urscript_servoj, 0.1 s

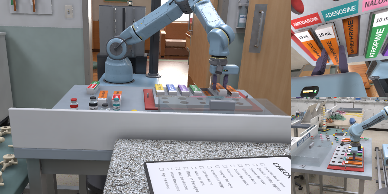R joints -82 51 -53 93 -114 -70 31, 416 423 904, 0 0 -100, 4 -100 0, 29. Torso joints 489. Base. Camera 1495 142 1189, -95 0 -30, -1 100 3
servoj([-1.4275, 0.8963, -0.9304, 1.6263, -1.9900, -1.2275, 0.5469])
rq_move(151)
set_torso([0.489])
set_base([0.000, 0.000, 0.0000])

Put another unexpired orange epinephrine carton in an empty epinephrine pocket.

servoj([-1.4256, 0.9028, -0.9258, 1.6298, -1.9863, -1.2169, 0.5385])
rq_move(155)
